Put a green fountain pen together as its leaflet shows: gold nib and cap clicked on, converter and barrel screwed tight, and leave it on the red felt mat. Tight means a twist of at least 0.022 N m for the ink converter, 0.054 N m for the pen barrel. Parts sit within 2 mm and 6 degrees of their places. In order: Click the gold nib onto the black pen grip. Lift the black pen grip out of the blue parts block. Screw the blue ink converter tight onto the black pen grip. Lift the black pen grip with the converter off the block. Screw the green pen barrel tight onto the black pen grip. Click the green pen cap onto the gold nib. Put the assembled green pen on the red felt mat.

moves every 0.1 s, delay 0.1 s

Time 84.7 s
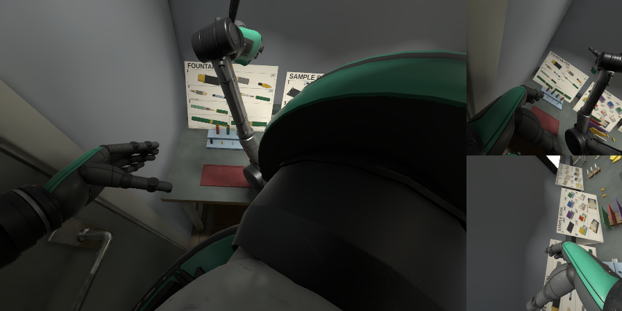C553 R506534386473507596590537523096t515488623i521606624m504606625r487607622l472604602e527595309 L469560292580546538550482415096t515512623i521394624m504394625r487393622l472396602e451602201 E450551

hold
B498498499
B493492497
B485485494
B478478491
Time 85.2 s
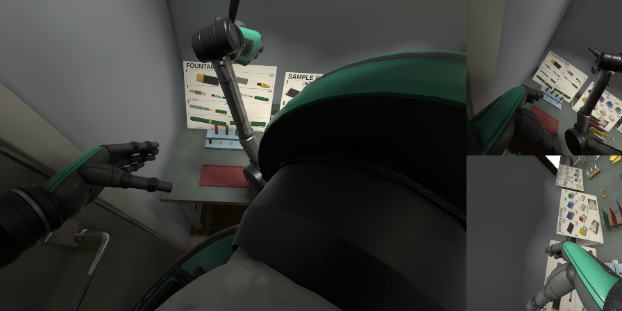C553 R506534386473507596590537523096t515488623i521606624m504606625r487607622l472604602e529595309 L470560292580546538550482415096t515512623i521394624m504394625r487393622l472396602e452602201 E450551

B473473489
B470469488
B468468487
B469469487
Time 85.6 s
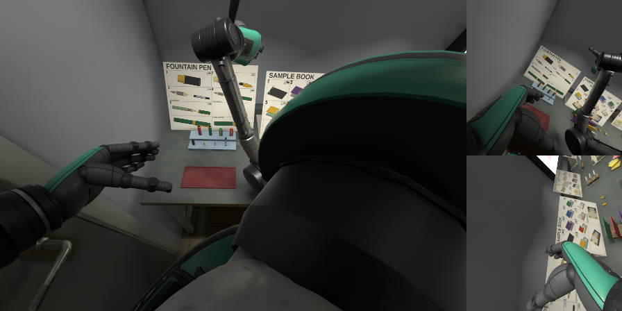C553 R506534386473507596590537523096t515488623i521606624m504606625r487607622l472604602e527595309 L469560292580546538550482415096t515512623i521394624m504394625r487393622l472396602e450602201 E450551

B473473488
B478478491
B484484494
B492491497
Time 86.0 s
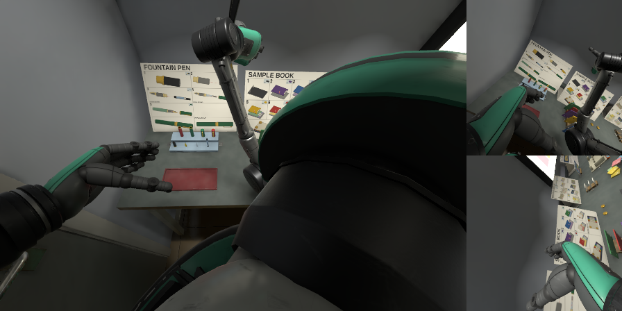C553 R506534386473507596590538523096t515488623i521606624m504606625r487607622l472604602e525595309 L469559292580547538550482415096t515512623i521394624m504394625r487393622l472396602e448602201 E450551

B500497493
B505498482
B509496467
B513494453
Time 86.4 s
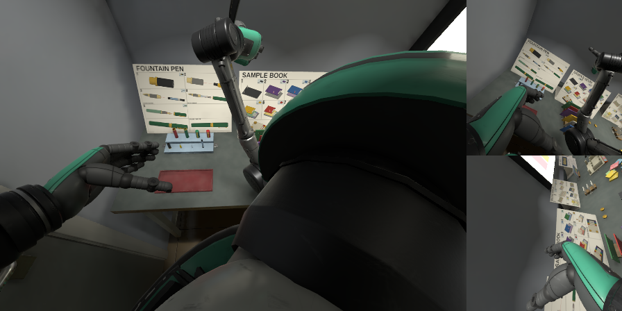C552 R506534386473507596590537523096t515488623i521606624m504606625r487607622l472604602e528596310 L470560292580546538550482415096t515512623i521394624m504394625r487393622l472396602e451602202 E450551

B516492440
B518491430
B519490424
B520490422
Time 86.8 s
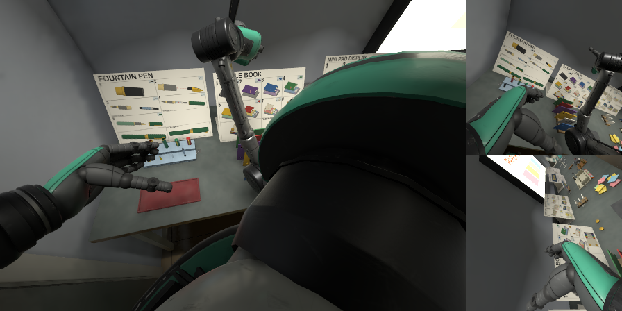C553 R506534386473507596590537523096t515488623i521606624m504606625r487607622l472604602e527595309 L469560292580546538550482415096t515512623i521394624m504394625r487393622l472396602e451602201 E450551

B520490423
B520491427
B518492434
B515493444
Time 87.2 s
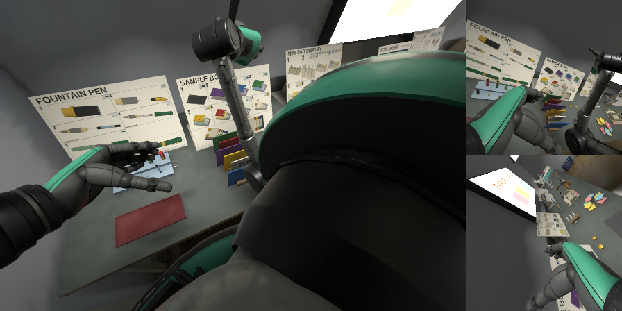C553 R506534386473507596590537523096t515488623i521606624m504606625r487607622l472604602e528595309 L469560292580546538550482415096t515512623i521394624m504394625r487393622l472396602e451602201 E450551

B511494458
B507496473
hold
hold
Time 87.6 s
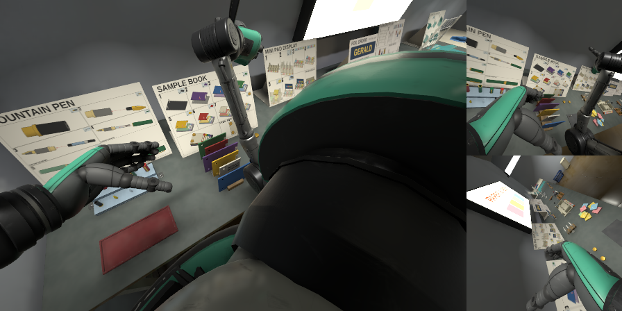C553 R506534386473507596590537523096t515488623i521606624m504606625r487607622l472604602e527595309 L469560292580546537550482415096t515512623i521394624m504394625r487393622l472396602e451602201 E450551

hold
hold
hold
hold
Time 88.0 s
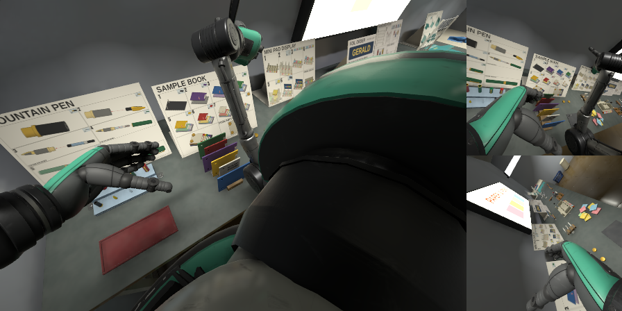C553 R506534386473507596590537523096t515488623i521606624m504606625r487607622l472604602e528595309 L469560292580546538550482415096t515512623i521394624m504394625r487393622l472396602e451602201 E450551

hold
hold
E503500
E520500
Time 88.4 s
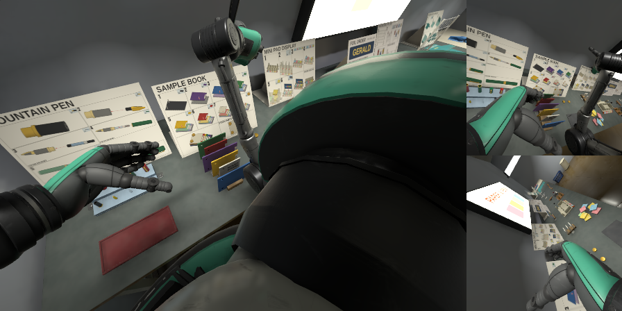C553 R506534386473507596590537523096t515488623i521606624m504606625r487607622l472604602e528595309 L470560292580546538550482415096t515512623i521394624m504394625r487393622l472396602e451602201 E450551

E549499
E585498
E616497
E634497
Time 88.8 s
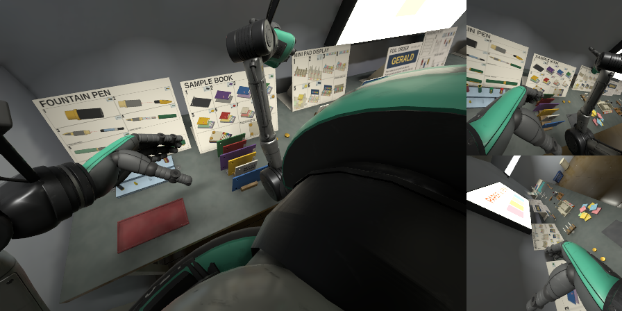C553 R547534379500507600593537498096t515488623i521606624m504606625r487607622l472604602e547595300 L486560298587546515526482405096t515512623i521394624m504394625r487393622l472396602e444602216 E466551

E636497
E622498
E593499
hold
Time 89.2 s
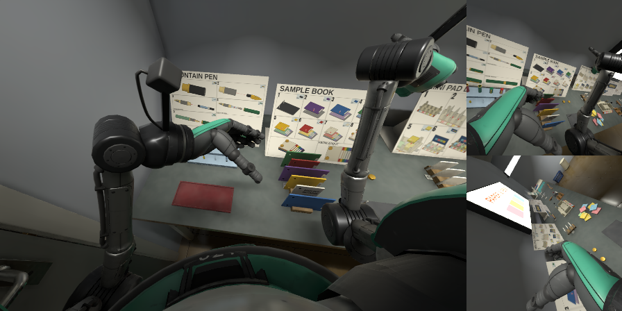C553 R614534338549507587579537452096t515488623i521606624m504606625r487607622l472604602e574595269 L521560298583546469475482405096t515512623i521394624m504394625r487393622l472396602e443602247 E496550

hold
hold
hold
hold
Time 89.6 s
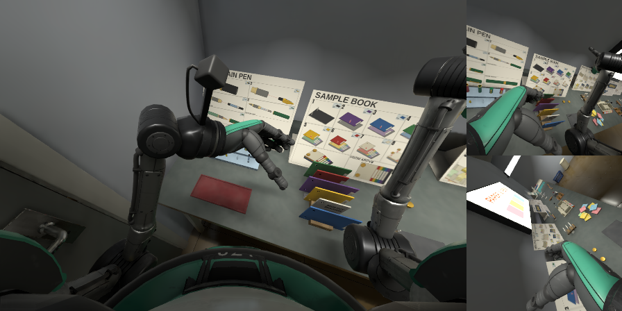C553 R623534327557507582575537445096t515488623i521606624m504606625r487607622l472604602e577596262 L527560296580546462466482408096t515512623i521394624m504394625r487393622l472396602e445602253 E501550

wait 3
Ri499500500m500490500r500497501
Ri497500500m500466493r500476499l501488505
Ri495500500m501445471r501442481l504457504
Ri495500500m502450457r502439455l507437481
Rm502471460r503460449l506449455
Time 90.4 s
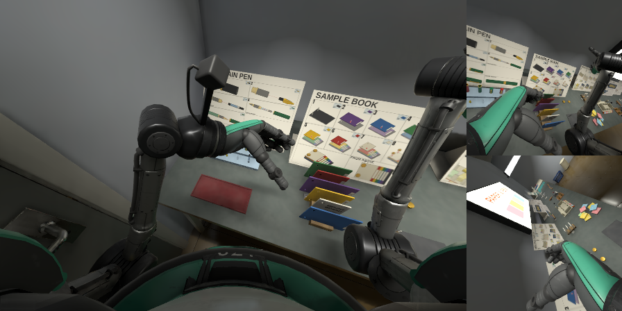C553 R623534327557507582575537445080t515488623i517605624m505561609r487565614l474577609e577596262 L527560296580546462466482408096t515512623i521394624m504394625r487393622l472396602e445602253 E501550

Rm501491479l503476457
Rm501497492l500498476
Rm500500495l500500494
Rr500500496l501500496
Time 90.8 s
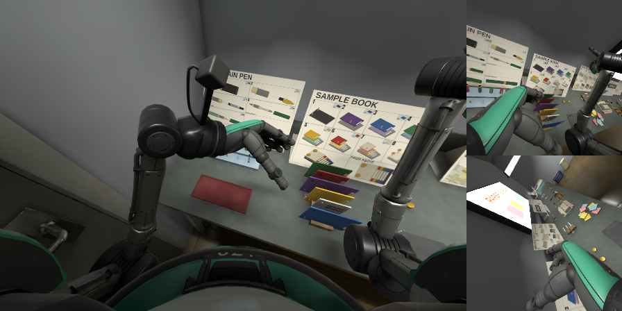C553 R623534327557507582575537445072t515488623i515605624m506543578r490540570l478539563e577596262 L527560296580546462466482408096t515512623i521394624m504394625r487393622l472396602e445602253 E501550

Rm500500497
Rr500500498 Li501500500r500513502l500503502
Rr500500499 Li502500500m501500500r501546492l502524507
Lm502500500r502562468l506556494
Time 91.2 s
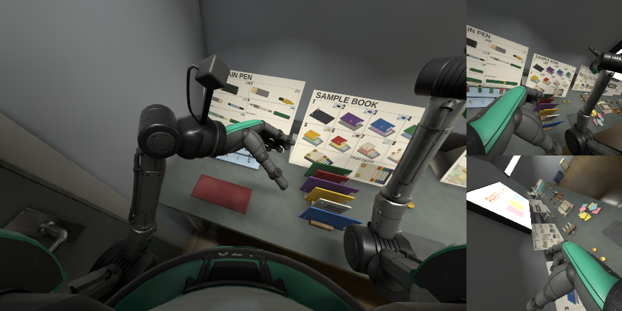C553 R623534327557507582575537445072t515488623i515605624m506543575r490540566l479539560e577596262 L527560296580546462466482408096t515512623i522395624m504394625r487400623l472397603e445602253 E501550

Li502500500r502552450l507562465
Lr501522455l504540454
Lr501505476l502511463
Ll501500487
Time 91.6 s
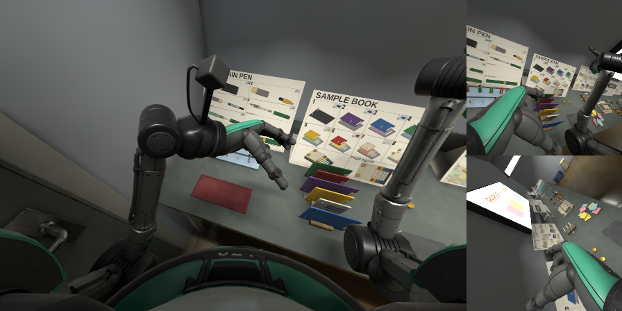C553 R623534327557507582575537445072t515488623i515605624m506543575r490540566l479539560e577596262 L527560296580546462466482408096t515512623i524395624m506394625r489460573l478462569e445602253 E501550

Lr501500498
Lr500500498l500500498
Lr500500498l500499497
Rt500502501i500494502 Lt500498500i500504501m500502500r500500497
R496502501499499497500t500507502i500487502 L497502503499498499500t500493501i500510501m500507500
R491504502498497494500t500512501i500484498 L494505507499496498500t500489501i500514501m500512500e488501495
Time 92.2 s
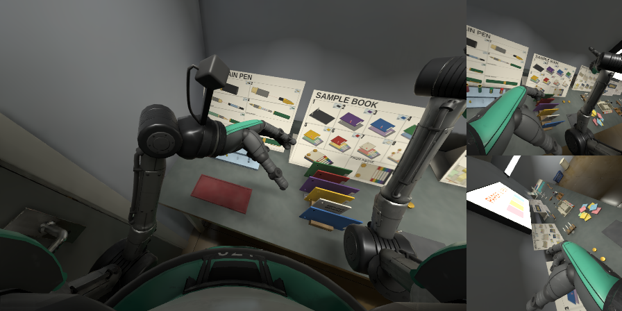C553 R623534327557507582575537445071t515488623i515605624m506543575r490540566l479539560e577596262 L527560296580546462466482408096t515512623i524395625m506394625r490460567l479461560e445602253 E501550

R484508503496495489500t500513501i500488496 L489509512498494497500t500485501i500512500m500512500e478500492
R478510504495493485500t500510500i500491490 L486511517497492496500t500487500i500511500m500512500e472499490
R476512505494492483500i500489484 L484513519496490495500t500488500i500511500m500512500e471498486
R475513505494492482500i501489487 L483513519496489494500t500487500i500511500m500512500e477500482
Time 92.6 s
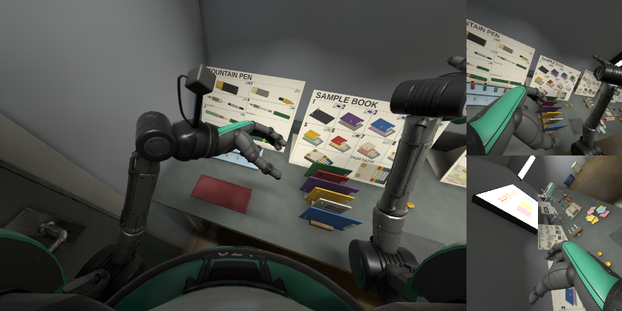C553 R616537328551503586584521449046t515503627i515584619m506543575r490540566l479539560e580599249 L522563302585541468474480405069t515495624i524413626m506410625r490460566l479461560e435602248 E501550

R476513505494492482500t500500497i501490492 L483513519497490494500t500486500i500511500m500512500
R476513504494492482500t500504493i501490498 L483513519497490495500t500489500i500512500m500512500
R475515504493491484500t501510486i502489500 L483512518498489496500t500491500i500512500m501512500
R472518504493490485500t501511484i502488500e516493470 L482512517498488497500t500491500i500508500m501512500
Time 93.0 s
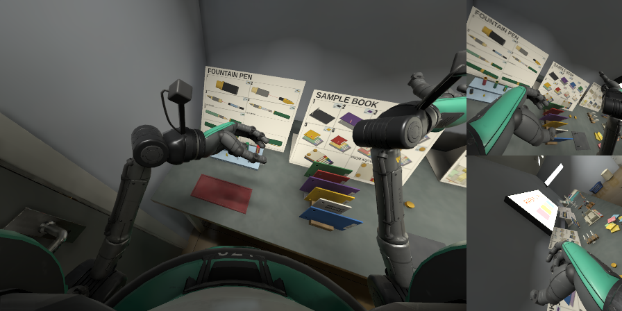C553 R605542330542499591591495458035t515507622i517571608m506543575r490540566l479539560e586599236 L516568310592533479486477404040t515481624i524427626m506425625r490460566l479461560e431602240 E501550

R467523504492488487500t501510487i501495500e515492472 L481512516499488498500t500491500i500506500m500505500
R463527504491487489500t500509494i500495500e513492473 L481512515499488499500t500497500m500505500
R461531504489486490500t501509498e511492476 L481511514499488499500t500496500
R460531503489485491500t501511500e511491480 L481511514499488498500t500497499i500503499m500504499
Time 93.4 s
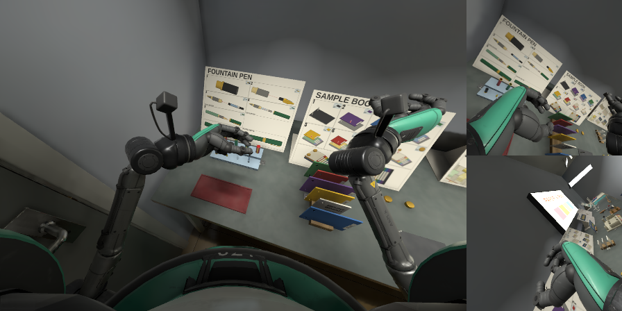C553 R591552332526504596594474476018t516520607i518562608m506543574r490540566l479539560e591596225 L508573317595530494502476403024t515473624i524435626m506433625r490460566l479461560e430602232 E501550

R461532503489485491500t501511500e512491483 L481511514500488499500t500499500i500501500m500501500
R462532503490485491500t500503499i501496498m500500499l500500499e511492487 L482511513500488500500t500499500
R462534503488486492500t500498499i500500499m500501500e507495492 L483510512500488500500
R461536503486488494500t500501500e501499497 L484511510499488501500
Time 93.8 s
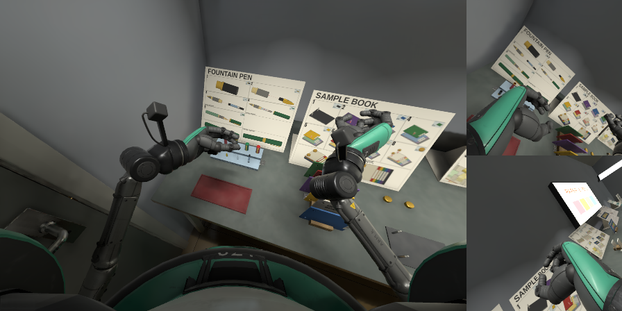C553 R577564333510514599592462497006t517530607i518560608m506543574r490540566l479539560e594593221 L501577322595529508515475404020t515471624i524436626m506435625r490460566l479461560e431602227 E501550

R462536503486489495500m500500501e497502501 L484510510499487501500e503499487
R462537503485489495500i500501501 L484510509499487501500e496497490
R462538504485489495500t500502499i500498500 L484510509500488501500e497498490
R462536505484490496500t501507496i501492497m500500497r500501498l500501498 L484509509500488502500e505499490
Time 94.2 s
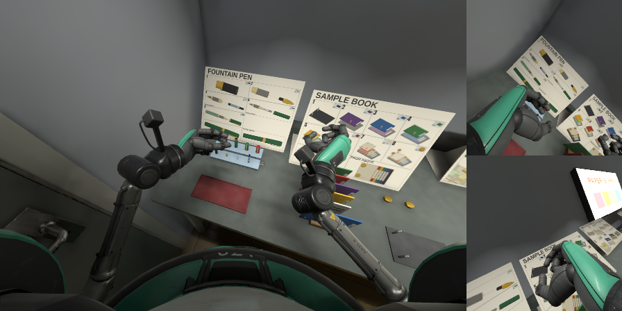C553 R558582334495536593587456522006t517531607i518561608m506543575r490540566l479539559e592594221 L494582327592530526534474410020t515470624i524436626m506435625r490460566l479461560e431601220 E501550

R463534507484490495500t500501500i500499500m500500499r500501500l500500501 L484509508500488502500e506499490
R465531509483491493500t500501501i499502501l500500501 L485508507500488502500e501498491
R465529511483491492500t500498502i499505502m500500502r500500501 L486506506501488501500e504498491
R465527513483492492500 L487505505501488501500e506499491
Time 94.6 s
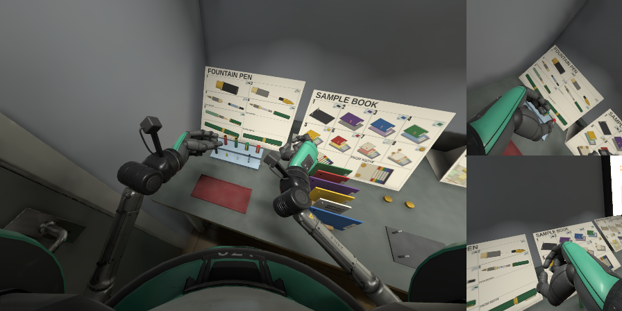C553 R543596337487556582579456542003t517534606i518559608m506543574r490541566l479539560e586598227 L487585331586532540549475416020t515470624i524436626m506435625r490460566l479461560e432600217 E501550

R464525514483492492500 L488505504501488501500e505499492
R464522514483491492500 L488504504501488502500e502498494
R465518513484491491500 L488504504501488502500e502498494
R467513512485490491500 L488504504501488502500e503499495
